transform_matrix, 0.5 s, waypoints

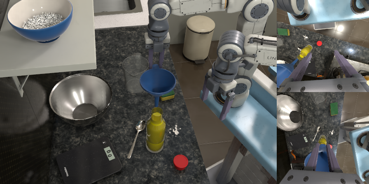R 562 -322 411, 0 0 -100, -91 42 0, 24. L 504 -64 419, 0 0 -100, 0 100 0, 80. Camera 997 338 1143, -32 -59 -74, -88 48 0
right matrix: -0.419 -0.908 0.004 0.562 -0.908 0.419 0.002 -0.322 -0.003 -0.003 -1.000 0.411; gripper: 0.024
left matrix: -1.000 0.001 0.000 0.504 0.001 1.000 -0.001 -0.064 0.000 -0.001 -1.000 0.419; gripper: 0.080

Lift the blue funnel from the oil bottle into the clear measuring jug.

right matrix: -0.736 -0.677 -0.001 0.521 -0.677 0.736 0.000 -0.397 0.001 0.001 -1.000 0.402; gripper: 0.019
left matrix: -0.998 -0.066 0.000 0.507 -0.066 0.998 -0.001 -0.068 0.000 -0.001 -1.000 0.400
